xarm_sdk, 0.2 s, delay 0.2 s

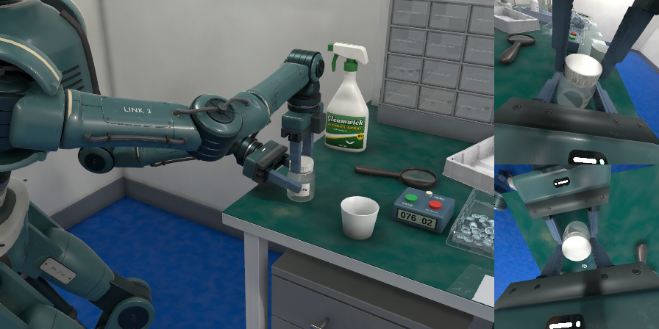R 555 50 85, 0 0 -100, 64 77 0, 49. L 559 47 41, 71 -66 -25, -68 -74 0, 59. Camera 251 -954 607, 16 88 -45, 98 -19 -2
right.set_servo_cartesian([555.1, 49.9, 85.4, -179.9, -0.1, 139.9])
right.set_gripper_position(382)
left.set_servo_cartesian([558.6, 46.8, 40.8, -179.5, -75.6, -43.2])
left.set_gripper_position(453)

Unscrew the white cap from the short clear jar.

right.set_servo_cartesian([556.0, 48.8, 86.5, -180.3, -0.4, 189.8])
right.set_gripper_position(307)
left.set_servo_cartesian([557.8, 47.1, 40.5, -180.4, -75.7, -42.5])
left.set_gripper_position(380)
